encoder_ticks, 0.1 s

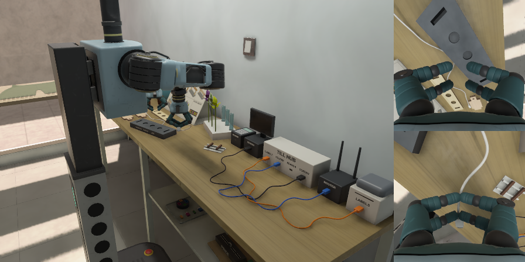R joints 81 -7 -104 84 81 -76 128, 350 125 98, 1 1 -100, 82 -57 0, 0, tips 19 -5 110, 19 8 110, -19 6 109, -19 -10 109. L joints 89 95 -111 124 77 -72 11, 337 389 111, 0 0 -100, -94 35 0, 19, tips 19 18 109, 19 -18 109, -19 -18 109, -19 18 109. Torso joints 754. Base. Camera -226 -1046 602, 46 81 -37, 87 -50 -2
2969,1967,867,3005,2973,1182,3507,0,19,-5,110,19,8,110,-19,6,109,-19,-10,109,3064,3125,784,3456,2927,1229,2170,19,19,18,109,19,-18,109,-19,-18,109,-19,18,109,754,0,0,2048

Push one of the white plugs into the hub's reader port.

3026,2047,904,3169,3007,1138,3497,0,19,-1,106,19,1,105,-19,2,106,-19,-6,107,3064,3124,784,3457,2926,1230,2172,19,19,18,109,19,-18,109,-19,-18,109,-19,18,109,755,0,0,2048
